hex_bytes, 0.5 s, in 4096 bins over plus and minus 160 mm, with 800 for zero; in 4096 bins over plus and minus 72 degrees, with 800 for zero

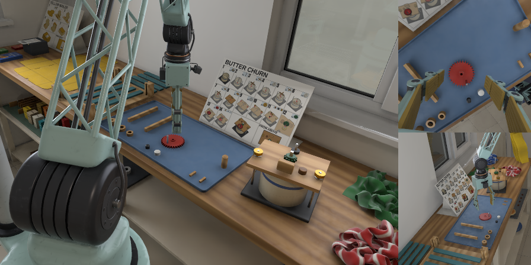R -48 606 1050, 1 100 -1, 10 -2 -100, 107. Base. Camera 716, 3 53 85, 100 -7 0

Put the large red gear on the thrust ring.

7907A192C7FC8027DE64B800800800
